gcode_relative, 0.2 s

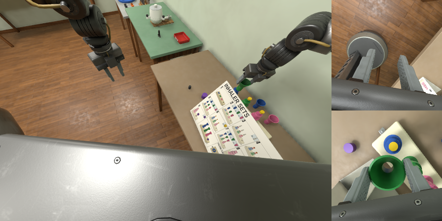R 577 -387 1078, 22 0 -98, 0 -100 0, 56. L 471 261 1171, 0 0 -100, 71 -71 0, 40. Camera 115 6 1539, 47 4 -88, 9 -100 0

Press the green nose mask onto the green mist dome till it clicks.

T1 G91 G1 X-25.3 Y-30.4 Z3.5 A0.0 B0.0 C0.0 S46.3
